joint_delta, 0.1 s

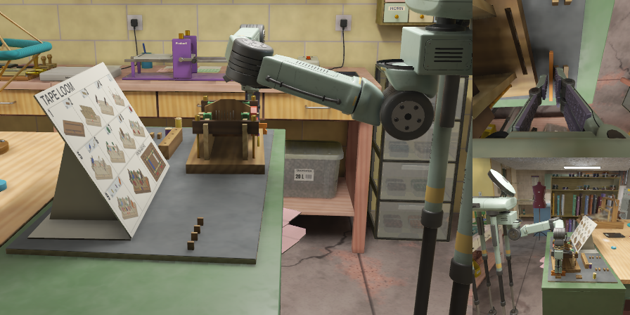R joints 2 106 87 90 75 93 -89, 591 -404 916, 0 0 -100, -5 -100 0, 13. Torso joints 619. Base. Camera 474 1246 1306, 9 -95 -29, -100 -10 0

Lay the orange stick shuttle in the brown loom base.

R498495505507505493497500 B500500500
